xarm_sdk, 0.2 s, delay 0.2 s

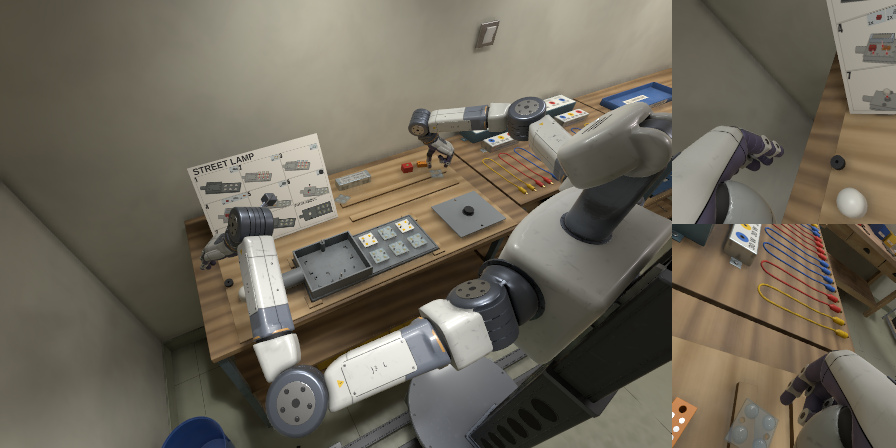R 612 -343 69, 0 1 -100, -55 -84 0, 31, tips 15 15 124, 15 78 126, 6 43 74, -10 40 66, -22 39 59. L 543 512 202, 0 0 -100, -83 -55 0, 96, tips 15 12 123, 21 -106 124, 4 -106 125, -13 -107 122, -28 -104 102. Base. Camera -17 581 854, 57 -39 -72, -59 -80 -4
right.set_servo_cartesian([611.6, -342.6, 68.8, -179.8, 0.4, -33.3])
right.set_gripper_position(271)
right.move_thumb(15.3, 14.9, 124.4)
right.move_index(15.1, 78.0, 125.5)
right.move_middle(6.4, 43.1, 74.2)
right.move_ring(-9.9, 40.2, 66.1)
right.move_little(-21.5, 39.3, 59.4)
left.set_servo_cartesian([543.0, 512.1, 201.7, -179.8, 0.0, -56.5])
left.set_gripper_position(850)
left.move_thumb(15.0, 12.0, 123.1)
left.move_index(21.1, -105.6, 124.2)
left.move_middle(4.0, -106.2, 125.3)
left.move_ring(-12.6, -106.9, 121.5)
left.move_little(-28.2, -104.4, 102.2)
base.move(0.0, 0.0, 0.0)

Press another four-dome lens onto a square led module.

right.set_servo_cartesian([615.3, -348.3, 66.8, -179.8, 0.0, -34.6])
right.set_gripper_position(272)
right.move_thumb(15.4, 15.0, 124.4)
right.move_index(15.0, 77.9, 125.6)
right.move_middle(6.3, 43.3, 73.4)
right.move_ring(-9.9, 40.2, 66.3)
right.move_little(-20.9, 39.1, 58.7)
left.set_servo_cartesian([542.5, 512.4, 201.5, -179.8, -0.1, -56.5])
base.move(0.0, 0.1, 0.0)
